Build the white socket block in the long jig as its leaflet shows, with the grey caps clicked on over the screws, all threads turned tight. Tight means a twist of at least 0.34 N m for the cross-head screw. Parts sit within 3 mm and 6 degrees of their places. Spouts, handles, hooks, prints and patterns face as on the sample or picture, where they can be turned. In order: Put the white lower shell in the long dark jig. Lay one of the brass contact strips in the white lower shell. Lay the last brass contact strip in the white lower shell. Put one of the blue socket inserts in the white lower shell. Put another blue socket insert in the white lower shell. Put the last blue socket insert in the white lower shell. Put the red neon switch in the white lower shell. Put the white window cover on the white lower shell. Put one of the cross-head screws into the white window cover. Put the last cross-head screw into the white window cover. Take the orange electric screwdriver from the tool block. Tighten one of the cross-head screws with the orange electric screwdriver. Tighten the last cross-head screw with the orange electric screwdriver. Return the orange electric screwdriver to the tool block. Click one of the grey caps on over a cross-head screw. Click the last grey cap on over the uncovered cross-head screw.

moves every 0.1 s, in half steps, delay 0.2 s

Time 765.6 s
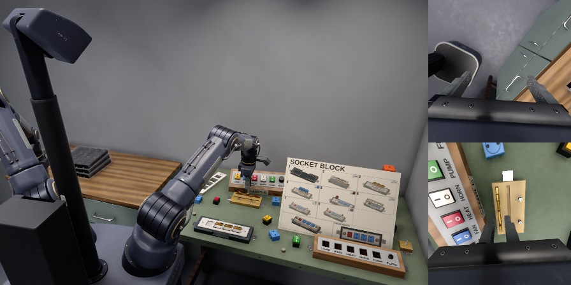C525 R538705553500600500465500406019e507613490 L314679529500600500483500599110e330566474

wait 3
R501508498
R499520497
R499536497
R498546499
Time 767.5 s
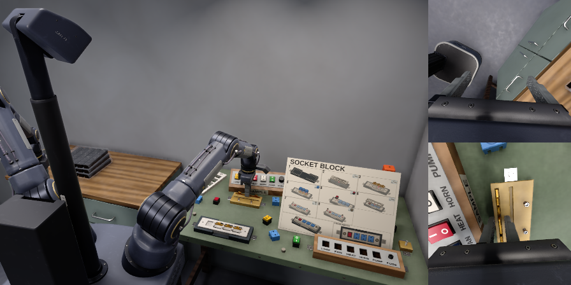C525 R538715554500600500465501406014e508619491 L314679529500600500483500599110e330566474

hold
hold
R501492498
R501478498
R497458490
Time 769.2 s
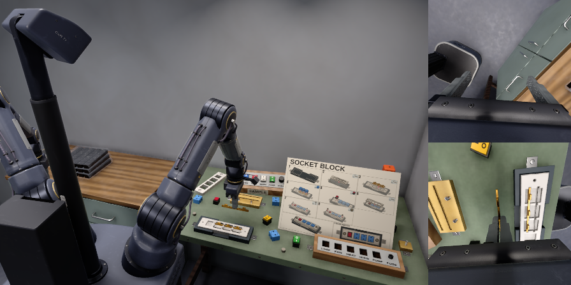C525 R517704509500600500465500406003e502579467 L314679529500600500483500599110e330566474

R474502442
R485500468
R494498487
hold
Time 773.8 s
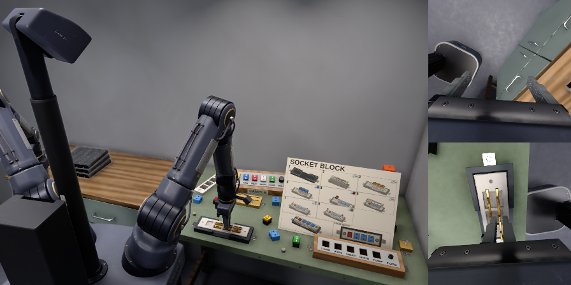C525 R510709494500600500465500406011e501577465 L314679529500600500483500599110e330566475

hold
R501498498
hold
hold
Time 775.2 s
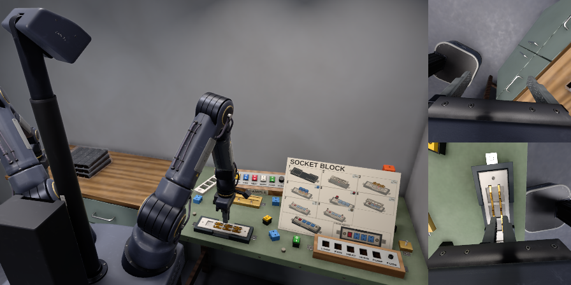C525 R508706498500600500464500407024e499576466 L314679529500600500483500599110e330566475

R444500598500504500500
R440500601
R441500604500504500500e461534554
R440502603e463538554
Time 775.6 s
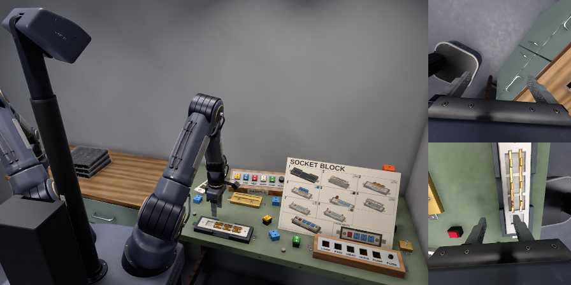C525 R497706517500600500462500408052e491581478 L314679529500600500483500599110e330566475

R442502602502504501500
R447500595
R451500584502504501500
R465500561
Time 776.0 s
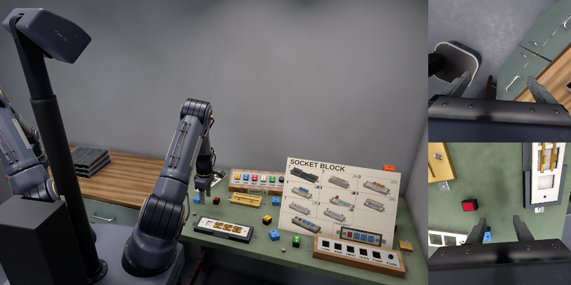C525 R485706538500600500460500409052e483589488 L314679529500600500483500599110e330566475

R476500540
R491498518
hold
hold
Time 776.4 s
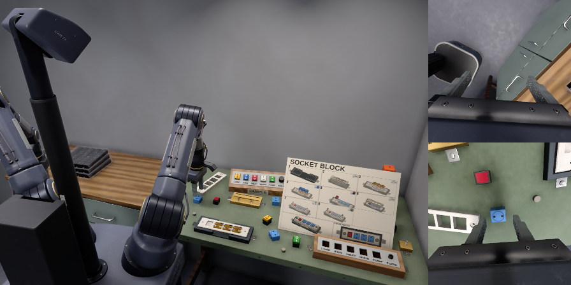C525 R478707550500600500459500409052e478594493 L314679529500600500483500599110e330566474

hold
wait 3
R501510498
R501522498
R501540498
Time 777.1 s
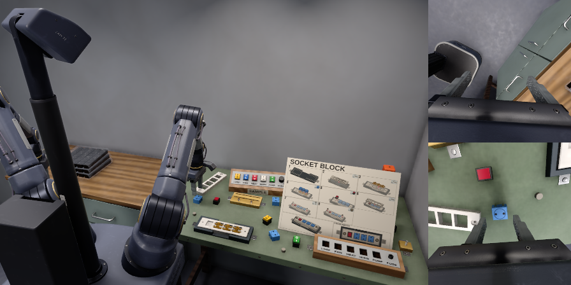C525 R478706550500600500459500409052e478594493 L314679529500600500483500599110e330566474

R501552498
R501546496
R501532496
R501514498
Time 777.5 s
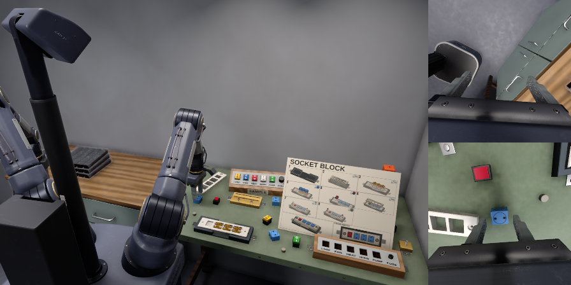C525 R478715550500600500459500409052e478600497 L314679529500600500483500599110e330566474

hold
hold
hold
R501500498500500500473
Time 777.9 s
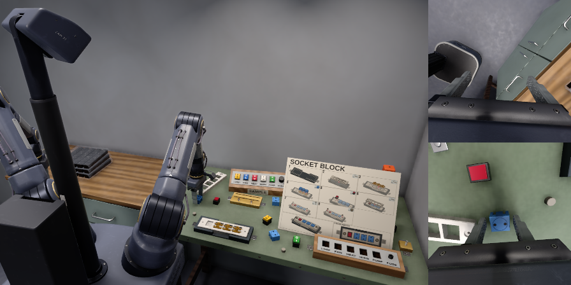C525 R478718550500600500459500409052e478601497 L314679529500600500483500599110e330566474

hold
hold
hold
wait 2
R501492498
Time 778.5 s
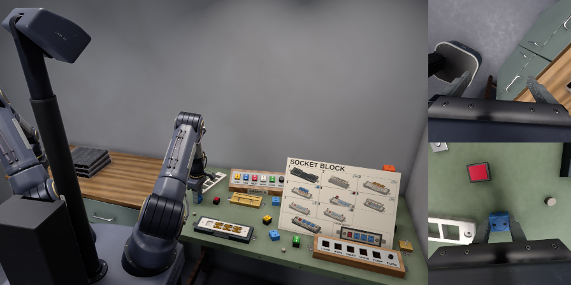C525 R478718550500600500459500409035e478601497 L314679529500600500483500599110e330566474

R501480498
R501458496
R501436496
R509428478
R523438447500498500500e521440452
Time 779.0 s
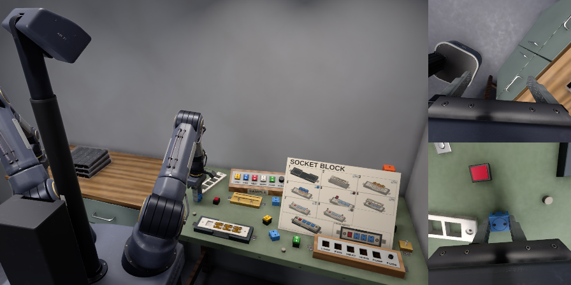C525 R478713550500600500459500409035e478596495 L314679529500600500483500599110e330566474

R537462418498496499500e532444446
R545484404498496499500
R546500400500496500500
R546504400500496500500
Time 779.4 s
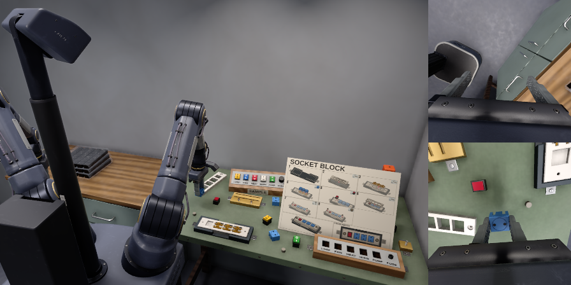C525 R483702539500600500460500408035e483585484 L314679529500600500483500599110e330567474

R547504398
R548504396500496500500
R546504402
R541504413498496499500
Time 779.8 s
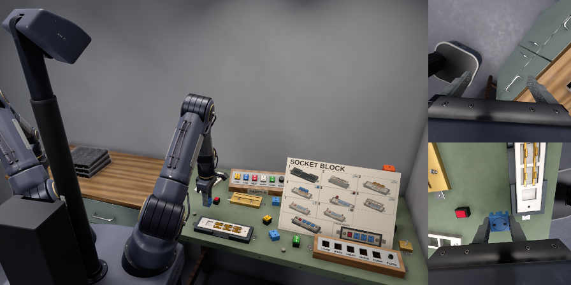C525 R493703518500600500462500407035e490578474 L314679529500600500483500599110e330567474

R532502431
R522502451
R512500470
R504500489
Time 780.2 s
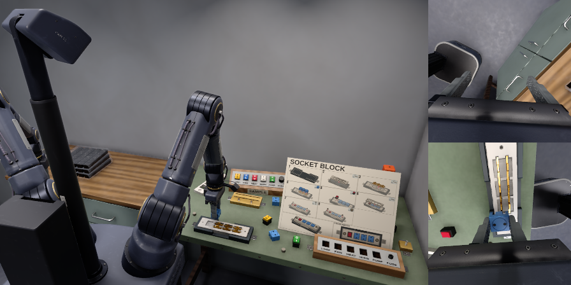C525 R500704502500600500464500407035e494575467 L314679529500600500483500599110e330567474

hold
hold
hold
hold
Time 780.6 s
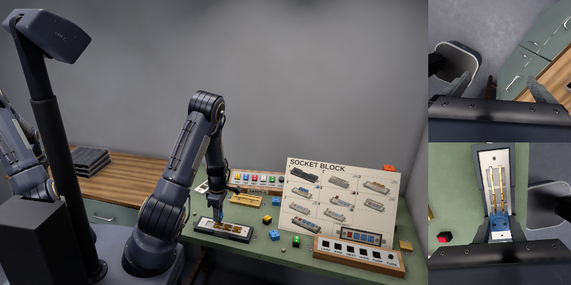C525 R501704500500600500464500407035e495575467 L314679529500600500483500599110e330567474

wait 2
R501512498
R501524498
R501532498
R501532498502500501500
R500528496
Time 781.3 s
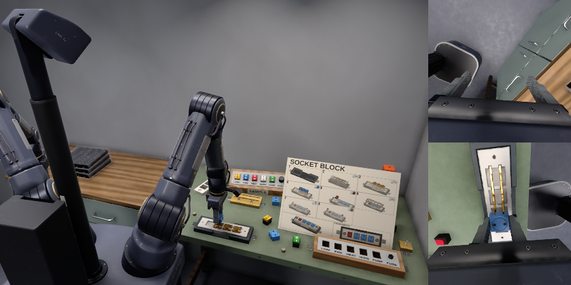C525 R502708500500600500464500407035e495577470 L314679529500600500483500599110e330567474

R499520497
R501516498
R503512499
R501510498
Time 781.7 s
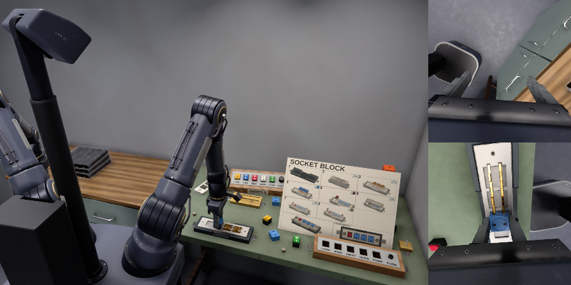C525 R502713500500600500464500407035e496581473 L314679529500600500483500599110e330566474

R495512496
R497518497
R499526497
R501528496
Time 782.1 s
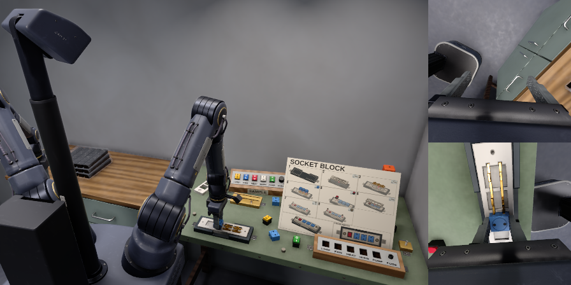C525 R501714500500600500464500407035e497581474 L314679529500600500483500599110e330566475

R501526496
R501516496
R501504496
R501502496
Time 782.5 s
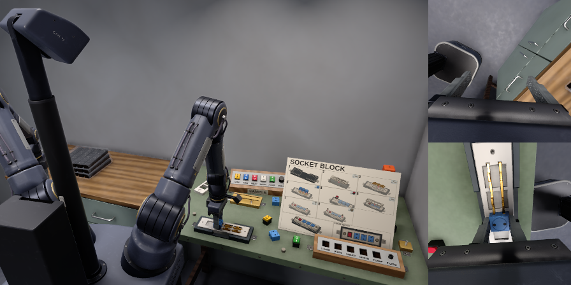C525 R501714500500600500464500407035e497582474 L313679529500600500483500599110e330567475

hold
hold
hold
hold
